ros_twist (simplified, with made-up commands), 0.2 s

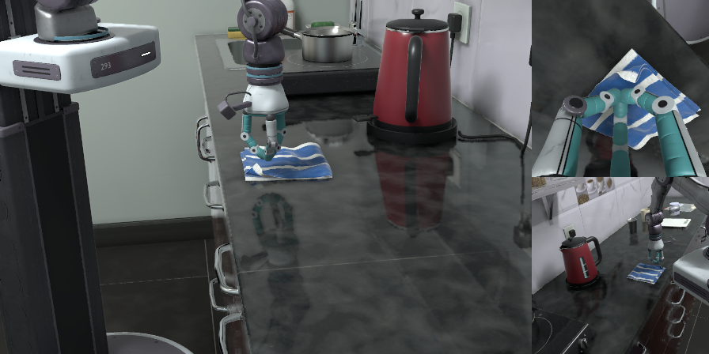R 440 19 41, 1 0 -100, -67 75 -1, 0, tips 0 -5 120, 4 3 119, -4 2 119. Camera 948 -949 429, -43 82 -36, 89 46 -2

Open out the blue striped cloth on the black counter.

twist: {linear: {x: -0.002, y: -0.001, z: 0.003}, angular: {x: 0.00, y: 0.00, z: 0.00}}
gripper: {position: 0.002}
thumb: {thumb_x: 0.000, thumb_y: -0.037, thumb_z: 0.031}
index: {index_x: 0.052, index_y: 0.030, index_z: 0.048}
middle: {middle_x: -0.052, middle_y: 0.030, middle_z: 0.051}
